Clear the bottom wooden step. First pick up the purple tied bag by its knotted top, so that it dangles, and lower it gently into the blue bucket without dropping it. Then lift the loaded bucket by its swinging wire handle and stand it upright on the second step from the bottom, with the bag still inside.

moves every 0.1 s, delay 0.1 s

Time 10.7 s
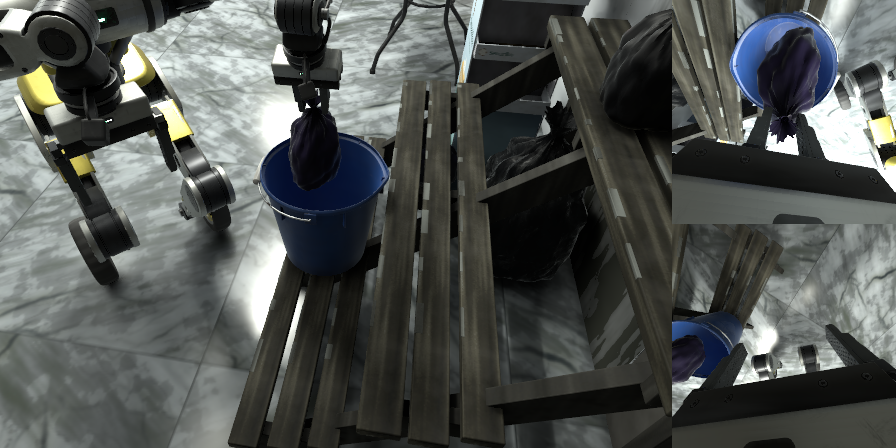C548 R430610375500600500418500443110e359567368 L493625447506595530402500518033e502572502

L505518524
L502517510
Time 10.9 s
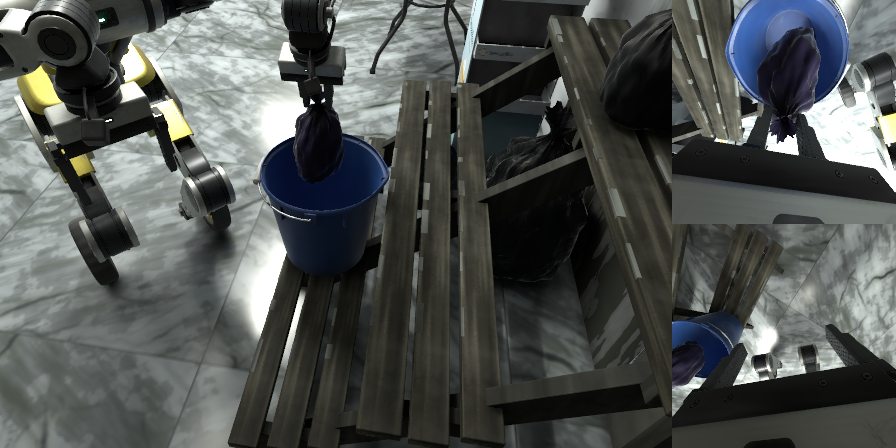C548 R430609375500600500418500443110e359567368 L495629453505595530402500518033e502575508

L501511503
hold
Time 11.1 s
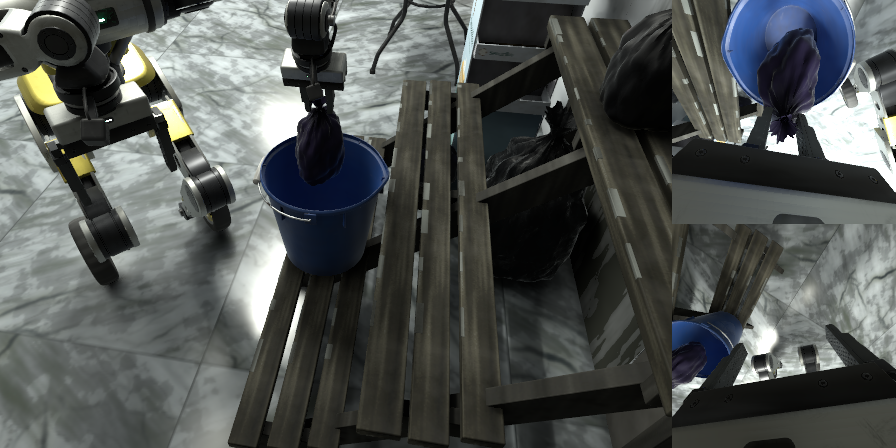C548 R430609375500600500418500443110e359567368 L495632454505595530402500518033e503576508

hold
hold
L500509500
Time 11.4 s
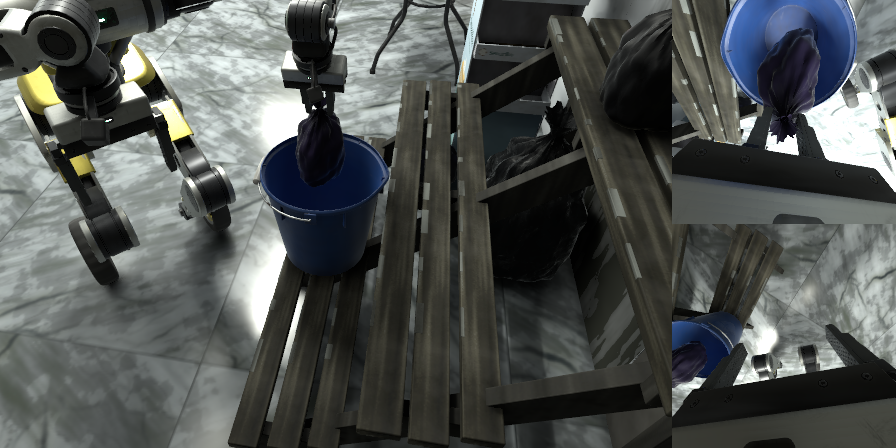C548 R430609375500600500418500443110e359567368 L495632454505595530402500518033e503576508

L501521500
L501533500
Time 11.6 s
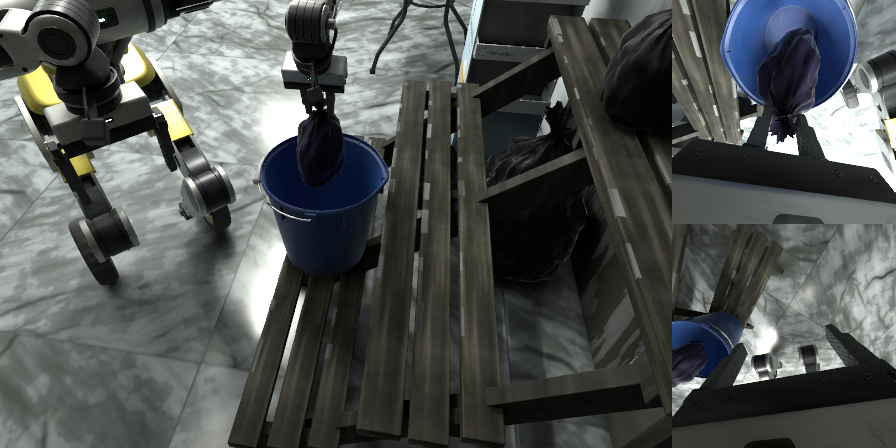C548 R430609375500600500418500443110e359567368 L495636454506595530402500518033e503578508

L500541499
L500546500e502511492
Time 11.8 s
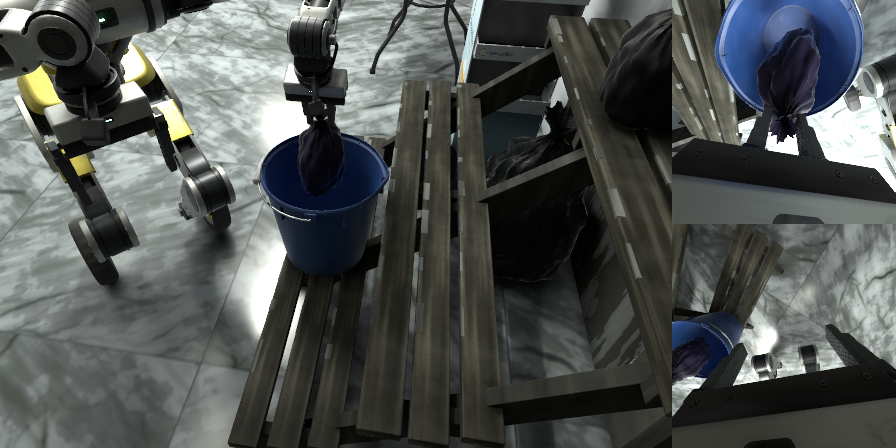C548 R430609375500600500418500443110e359567368 L495644453506595530402500518033e503581507

L500547500e502512491
L500547500e502513489
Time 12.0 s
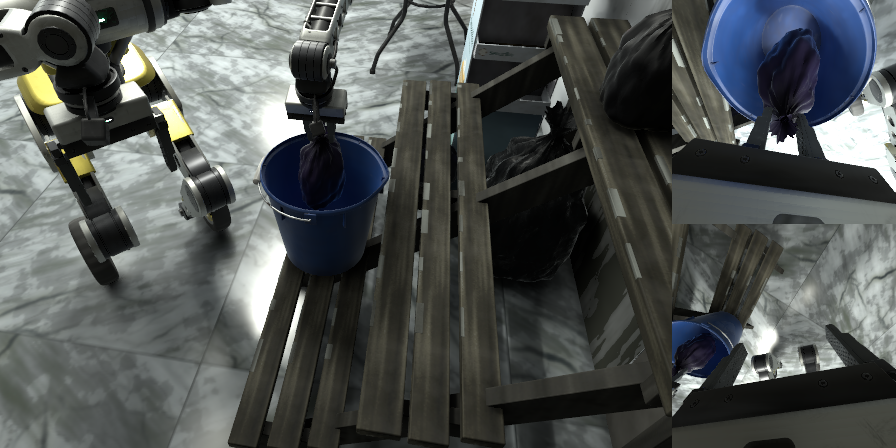C548 R430609375500600500418500443110e359567368 L495655453506595530402500518033e504583505

L500548500
L500547499
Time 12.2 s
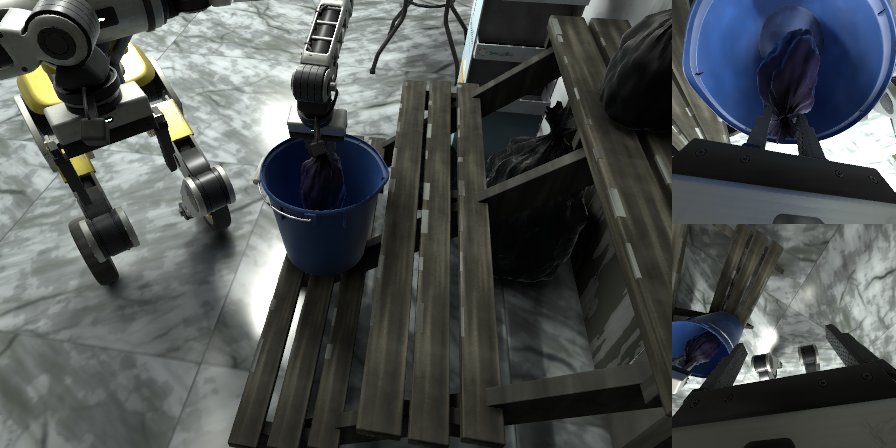C548 R430609375500600500418500443110e359567368 L495665454506595530402500518033e504587502

L500547500
L500544500
